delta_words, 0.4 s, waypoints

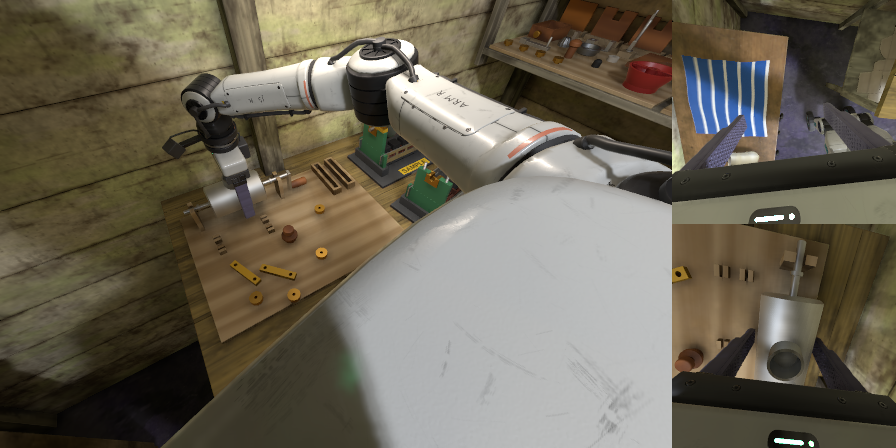R -232 480 486, -6 99 9, -52 -11 85, 94. L -561 233 -88, 0 100 0, 69 0 72, 128. Base. Head -46 50. Camera 528, 0 77 64, 100 0 0

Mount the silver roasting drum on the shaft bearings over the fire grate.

R right 0 close 30 L right 0 B500500500
